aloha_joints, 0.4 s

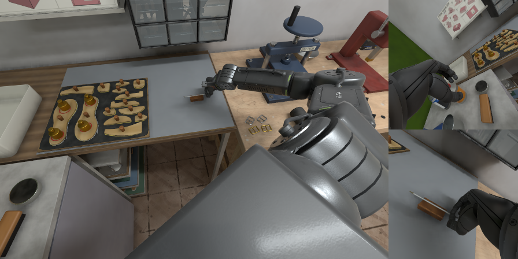R joints 19 72 -40 94 41 -40 70, 508 -455 33, 12 20 -97, 85 -53 0, 0, tips 14 33 91, 16 44 92, 6 37 59, -8 34 53, -18 33 48. L joints 36 121 -48 140 58 -14 49, 400 338 283, 33 -9 -94, -91 24 -34, 30, tips 13 -18 105, 20 -61 106, 6 -61 106, -8 -34 55, -18 -33 50. Torso joints 843. Base. Head -40 56. Camera 106 -46 601, 43 -36 -83, -64 -77 0
[0.633, 2.118, -0.844, 2.446, 1.006, -0.241, 0.854, 0.37, 0.013, -0.018, 0.105, 0.020, -0.061, 0.106, 0.006, -0.061, 0.106, -0.008, -0.034, 0.055, -0.018, -0.033, 0.050, 0.325, 1.261, -0.701, 1.634, 0.722, -0.701, 1.217, 0.00, 0.014, 0.033, 0.091, 0.016, 0.044, 0.092, 0.006, 0.037, 0.059, -0.008, 0.034, 0.053, -0.018, 0.033, 0.048, 0.843, 0.000, 0.000, 0.000, -0.700, 0.978]

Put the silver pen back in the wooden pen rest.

[0.633, 2.119, -0.844, 2.447, 1.006, -0.241, 0.855, 0.38, 0.013, -0.018, 0.105, 0.020, -0.062, 0.105, 0.006, -0.061, 0.106, -0.008, -0.034, 0.055, -0.017, -0.033, 0.050, 0.312, 1.241, -0.699, 1.614, 0.694, -0.689, 1.242, 0.00, 0.015, 0.034, 0.090, 0.016, 0.043, 0.092, 0.005, 0.037, 0.059, -0.008, 0.034, 0.054, -0.018, 0.033, 0.048, 0.843, 0.000, 0.000, 0.000, -0.697, 0.978]
